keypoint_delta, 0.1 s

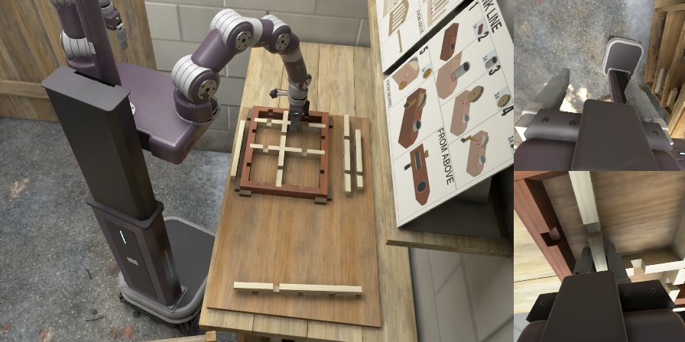R 166 1259 1232, -1 100 -1, -11 -1 -99, 28. L -494 1001 1378, 0 100 1, 90 1 -44, 94. Base. Camera 1302, 2 78 62, 100 -2 0

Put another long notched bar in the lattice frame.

R500498500501500500501500500 L500500500499500500499500500
